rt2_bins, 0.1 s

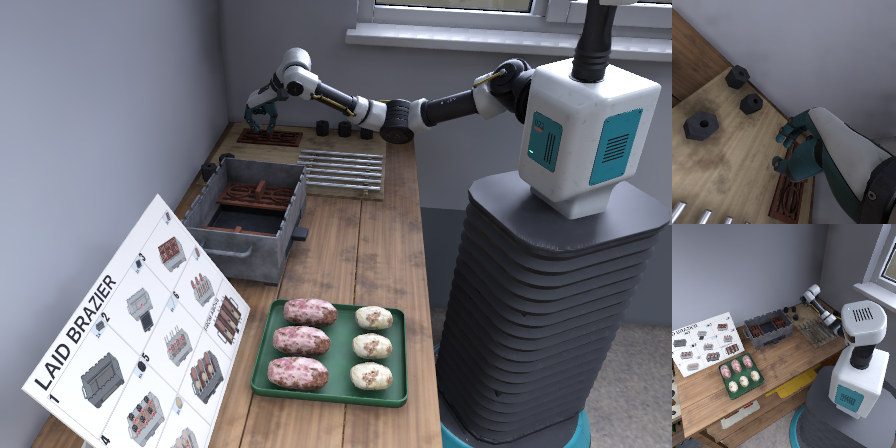R 536 -622 919, -10 -18 -98, 88 -48 0, 21, tips 15 29 124, 24 65 125, 7 65 125, -10 40 66, -21 39 60. Base. Camera 891 762 1561, -33 -76 -57, -93 37 3

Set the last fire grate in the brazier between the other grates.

0 121 111 123 127 128 129 198 128 128 128 128 128 128 128 128 128 128 128 128 128 128 128 128 128 128
